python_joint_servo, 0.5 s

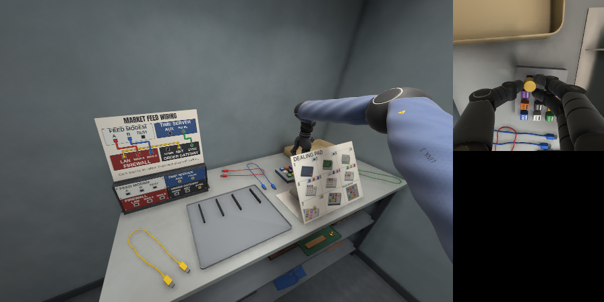R joints 109 18 -138 48 -69 42 -84, 1036 -352 74, 0 2 -100, -91 -41 0, 16, tips 0 -20 177, 15 19 178, -15 18 178. Torso joints 550. Base. Camera 149 6 594, 88 11 -46, 12 -99 0
arm.servo_j([1.902, 0.317, -2.414, 0.834, -1.200, 0.729, -1.475])
arm.gripper.move(0.016)
arm.move_thumb(0.000, -0.020, 0.177)
arm.move_index(0.015, 0.019, 0.178)
arm.move_middle(-0.015, 0.018, 0.178)
torso.move(0.550)
base.move(0.000, 0.000, 0.000)

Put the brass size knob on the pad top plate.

arm.servo_j([1.876, 0.306, -2.409, 0.817, -1.206, 0.711, -1.480])
arm.gripper.move(0.001)
arm.move_thumb(0.000, -0.015, 0.175)
arm.move_index(0.015, 0.014, 0.176)
arm.move_middle(-0.015, 0.015, 0.177)
